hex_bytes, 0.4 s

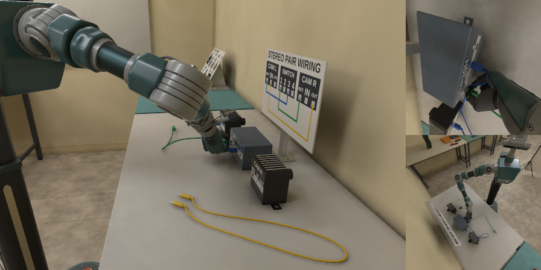R 82 409 970, 31 23 92, 16 94 -29, 0, tips 28 47 120, 22 70 127, 5 40 64, -10 38 59, -21 38 54. Base. Camera 463, 0 37 93, 100 0 0

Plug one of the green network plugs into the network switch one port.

8067FD8037837F87C6FFF800800800800800800800800800800800800800800800800800800
